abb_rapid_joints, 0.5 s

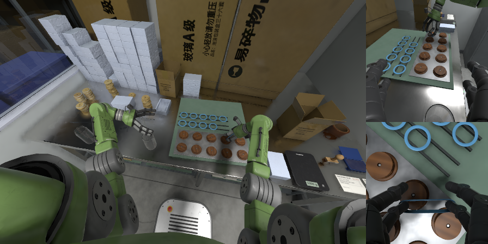R joints 16 -13 75 35 50 -99 62, 581 -252 829, 32 25 -91, 67 -74 3, 59, tips 19 -37 147, 18 38 147, -18 40 147, -18 -40 147. L joints 35 -4 80 18 130 -153 57, 504 239 978, 15 -90 -40, -99 -17 -1, 126, tips 19 73 146, 18 -73 147, -18 -73 147, -18 73 147. Torso joints 683. Base. Camera 107 10 1523, 61 8 -79, 13 -99 0
T_ROB_R: MoveAbsJ [15.7,-12.8,75.1,34.6,49.9,-99.5,62.0], vmax, fine, tool0;
T_ROB_R: g_MoveTo 59.0;
T_ROB_R: Set_thumb [18.9,-37.4,146.6];
T_ROB_R: Set_index [18.4,37.6,146.5];
T_ROB_R: Set_middle [-18.4,39.8,146.8];
T_ROB_R: Set_ring [-18.4,-40.4,146.9];
T_ROB_L: MoveAbsJ [34.9,-3.7,79.6,18.0,129.6,-152.6,56.7], vmax, fine, tool0;
T_ROB_L: g_MoveTo 126.1;
T_ROB_L: Set_thumb [18.6,73.0,146.5];
T_ROB_L: Set_index [18.4,-72.9,146.7];
T_ROB_L: Set_middle [-18.4,-72.8,146.8];
T_ROB_L: Set_ring [-18.4,72.9,146.8];
Set_torso [683.2];
Set_base [0.0,0.0,0.0];

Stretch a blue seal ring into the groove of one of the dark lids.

T_ROB_R: MoveAbsJ [15.9,-22.5,81.0,40.9,50.3,-124.4,33.1], vmax, fine, tool0;
T_ROB_R: g_MoveTo 59.2;
T_ROB_R: Set_thumb [18.9,-37.5,146.6];
T_ROB_R: Set_middle [-18.4,44.8,146.8];
T_ROB_R: Set_ring [-18.4,-44.2,146.8];
T_ROB_L: MoveAbsJ [34.9,-3.8,79.7,18.0,129.6,-152.6,56.7], vmax, fine, tool0;
T_ROB_L: Set_thumb [18.6,73.3,147.0];
T_ROB_L: Set_middle [-18.4,-72.7,146.9];
T_ROB_L: Set_ring [-18.4,72.8,146.8];
